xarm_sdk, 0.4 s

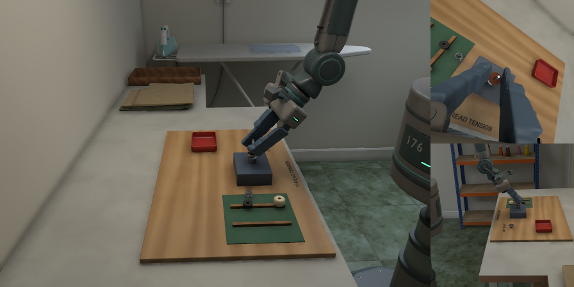R 577 -127 95, 63 -14 -76, -5 -99 15, 22. Camera 874 569 472, -26 -86 -45, -96 29 -1
arm.set_servo_cartesian([576.9, -127.1, 95.2, 169.0, -39.1, 4.2])
arm.set_gripper_position(209)

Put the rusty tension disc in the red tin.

arm.set_servo_cartesian([576.8, -127.0, 121.1, 169.1, -39.1, 4.2])
arm.set_gripper_position(192)
